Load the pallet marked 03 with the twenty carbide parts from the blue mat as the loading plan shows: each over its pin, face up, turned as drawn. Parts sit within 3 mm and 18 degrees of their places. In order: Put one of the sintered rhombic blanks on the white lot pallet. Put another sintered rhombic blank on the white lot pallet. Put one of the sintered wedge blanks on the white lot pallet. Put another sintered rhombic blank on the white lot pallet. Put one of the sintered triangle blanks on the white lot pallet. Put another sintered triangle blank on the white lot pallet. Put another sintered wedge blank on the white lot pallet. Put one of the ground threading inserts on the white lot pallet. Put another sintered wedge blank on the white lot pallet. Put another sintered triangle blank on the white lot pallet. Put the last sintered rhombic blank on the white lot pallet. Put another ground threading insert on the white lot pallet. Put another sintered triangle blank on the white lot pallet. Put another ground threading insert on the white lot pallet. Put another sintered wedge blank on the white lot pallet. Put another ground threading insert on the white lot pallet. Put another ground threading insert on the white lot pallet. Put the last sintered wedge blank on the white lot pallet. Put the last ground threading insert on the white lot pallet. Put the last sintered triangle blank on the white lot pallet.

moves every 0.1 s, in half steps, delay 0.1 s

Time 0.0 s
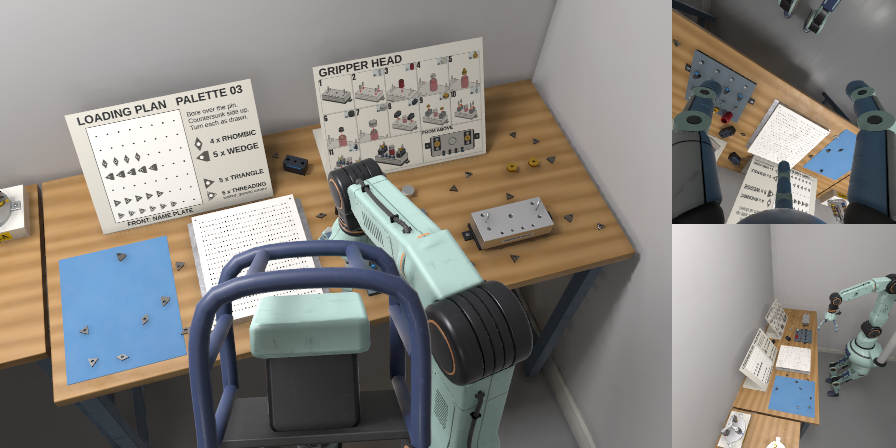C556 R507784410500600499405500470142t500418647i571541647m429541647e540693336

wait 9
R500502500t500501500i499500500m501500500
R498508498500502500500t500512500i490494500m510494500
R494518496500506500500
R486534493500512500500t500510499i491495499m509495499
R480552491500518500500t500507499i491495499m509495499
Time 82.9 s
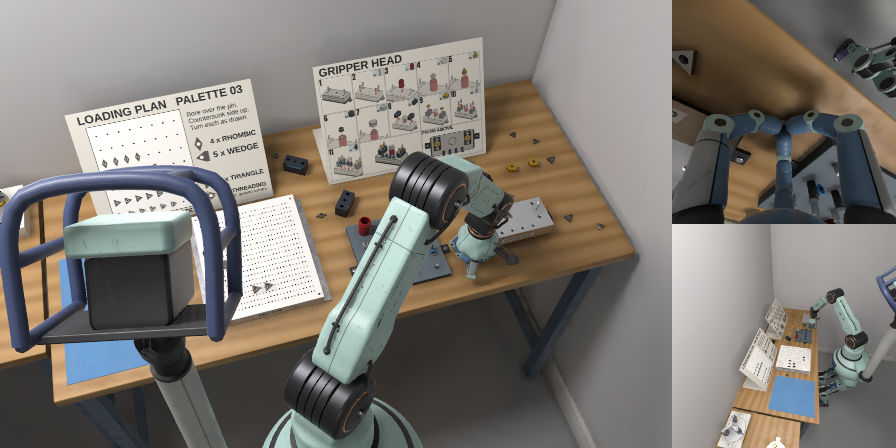C556 R575855455500600500405500468008t500488632i510506632m490506632e535728414

R486462495500504500500
R466452492500510500500
R429454485500522500500
R397466477500532500500
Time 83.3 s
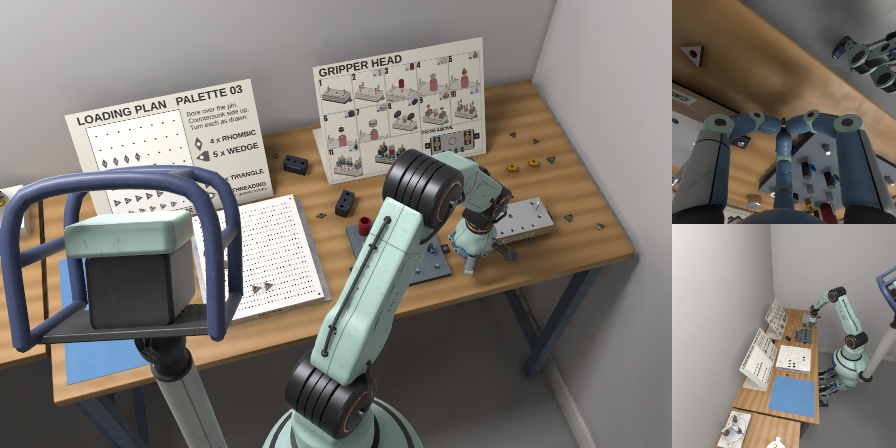C556 R572848454500600500404500472007t500488632i510506632m490505632e531722411

R379478472500536502500
R375490472498538502500
R375498472498540502500
R375500472500538502500
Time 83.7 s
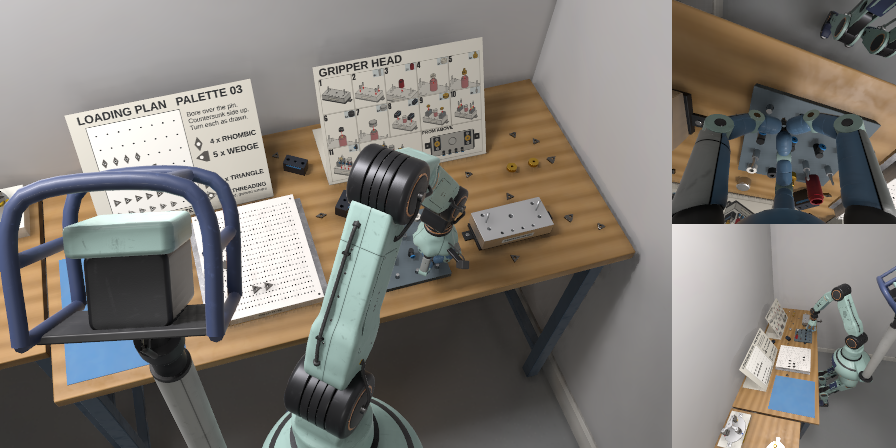C556 R547843448501600500400501498007t500488632i510506632m490506632e516711405

R375500472500538502500
R373500472500540502500
R373500472500540502500
R373500472500538502500
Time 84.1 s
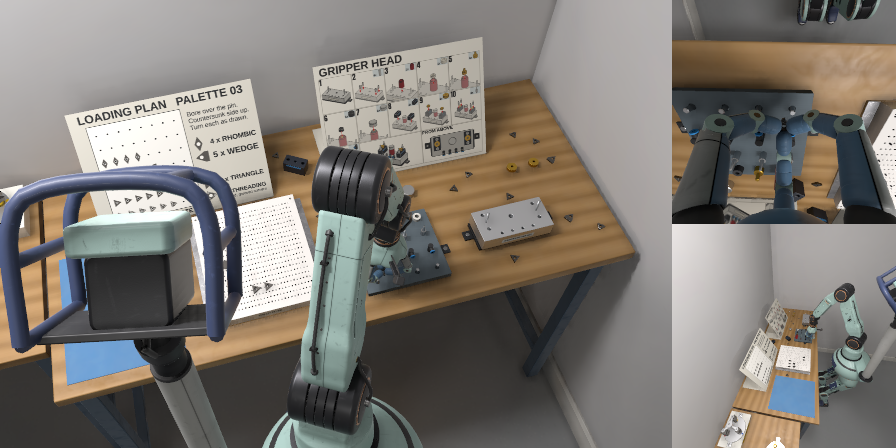C556 R516843440501600500405501531008t500488632i510506632m490506632e499704399

R373502472500538504500
R373502472500538504500
R373502470500538504500
R377502472500538504500
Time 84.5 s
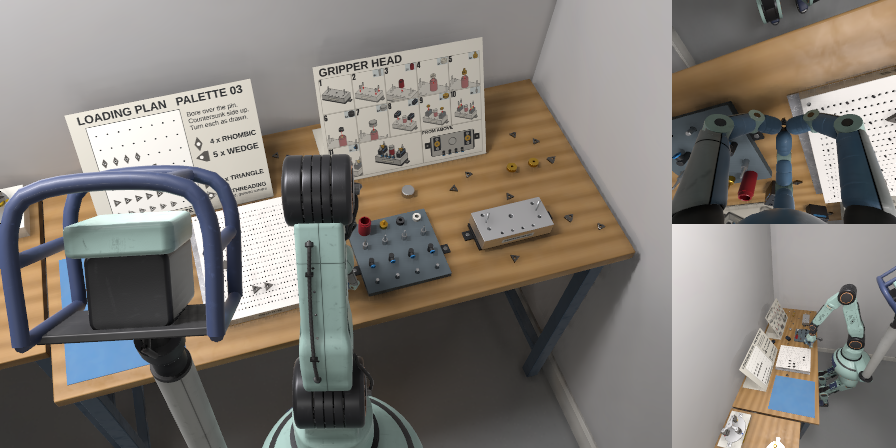C556 R489843434501600500418501557008t500488632i510506632m490506632e488702395

R401504477500530502500
R429508485498520502500
R462514492498512504500
R486516497
